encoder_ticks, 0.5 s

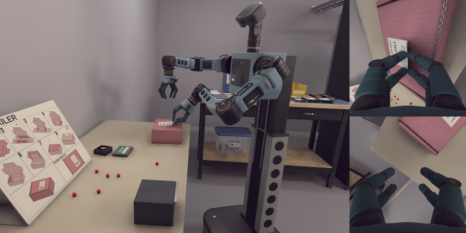R joints 80 68 -76 111 88 -95 20, 444 -299 202, 0 0 -100, 93 38 0, 46, tips 18 -31 131, 19 31 131, -19 31 131, -19 -31 131. L joints 47 6 -81 104 9 -90 70, 438 -100 102, 63 -16 -76, -73 21 -65, 0, tips 19 6 131, 19 -9 131, -19 -7 131, -19 7 130. Torso joints 772. Base. Camera 736 1171 464, -22 -94 -25, -98 22 3
2962,2822,1179,3307,3051,962,2275,46,18,-31,131,19,31,131,-19,31,131,-19,-31,131,2580,2117,1129,3232,2150,1022,2843,0,19,6,131,19,-9,131,-19,-7,131,-19,7,130,772,0,0,2048

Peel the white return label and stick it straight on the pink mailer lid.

2962,2822,1179,3308,3051,961,2275,46,18,-31,131,19,31,132,-19,31,131,-19,-31,131,2616,2020,1275,3044,2414,932,2710,17,19,18,131,19,-15,131,-19,-16,130,-19,20,131,772,0,0,2048
